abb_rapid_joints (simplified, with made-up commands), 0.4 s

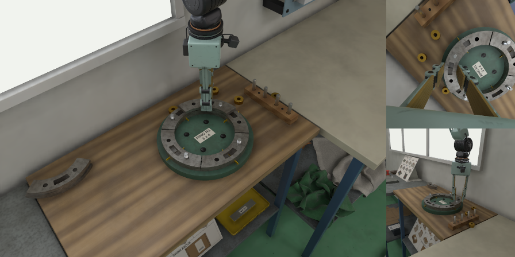R joints 88 45 102 0 32 -41, 63 -783 891, 0 0 -100, 73 69 0, 41. Torso joints 150. Base. Camera 554 -224 1585, -41 -53 -74, -76 65 -5
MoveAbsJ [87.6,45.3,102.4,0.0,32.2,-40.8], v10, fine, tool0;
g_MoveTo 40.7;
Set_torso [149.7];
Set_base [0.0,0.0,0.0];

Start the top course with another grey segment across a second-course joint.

MoveAbsJ [87.6,45.5,102.4,0.0,32.0,-40.8], v10, fine, tool0;
g_MoveTo 58.0;
Set_base [-0.1,0.0,0.0];
